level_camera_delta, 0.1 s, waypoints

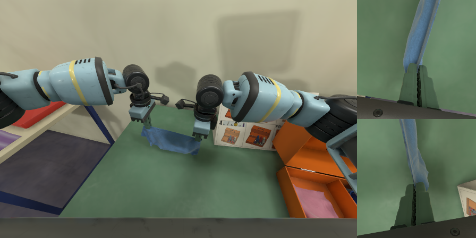R 77 378 286, -3 100 2, 23 -1 97, 2. L -130 374 347, 1 100 -1, -25 -1 -97, 2. Base. Head 0 44. Camera 551, 0 70 72, 100 0 0

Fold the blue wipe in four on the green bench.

R508493513500500498501 L496495516501500502499 B500500500 E500500
